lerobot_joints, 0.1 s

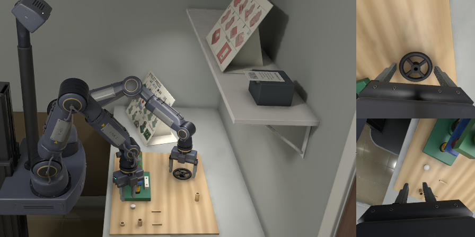R joints -11 21 -11 123 -26 39 81, 367 -217 111, 0 0 -100, 87 49 0, 37. L joints -4 71 19 56 -42 65 -80, 619 62 32, 0 0 -100, 92 -39 0, 101. Torso joints 521. Base. Camera 354 -1588 1190, 12 88 -47, 99 -9 8
{"right_j1.pos": -10.8, "right_j2.pos": 21.1, "right_j3.pos": -11.0, "right_j4.pos": 123.0, "right_j5.pos": -25.9, "right_j6.pos": 39.2, "right_j7.pos": 81.5, "right_grip.pos": 34, "left_j1.pos": -4.2, "left_j2.pos": 70.7, "left_j3.pos": 18.8, "left_j4.pos": 56.3, "left_j5.pos": -41.8, "left_j6.pos": 65.2, "left_j7.pos": -79.8, "left_grip.pos": 92, "t1.pos": 521.1, "forward.pos": 0.0, "left.pos": 0.0, "turn_left.pos": 0.0}

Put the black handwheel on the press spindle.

{"right_j1.pos": -10.8, "right_j2.pos": 21.1, "right_j3.pos": -11.0, "right_j4.pos": 123.0, "right_j5.pos": -25.9, "right_j6.pos": 39.2, "right_j7.pos": 81.5, "right_grip.pos": 34, "left_j1.pos": -4.2, "left_j2.pos": 70.8, "left_j3.pos": 18.8, "left_j4.pos": 56.1, "left_j5.pos": -41.8, "left_j6.pos": 65.3, "left_j7.pos": -79.9, "left_grip.pos": 56, "t1.pos": 521.1, "forward.pos": 0.0, "left.pos": -0.1, "turn_left.pos": 0.0}
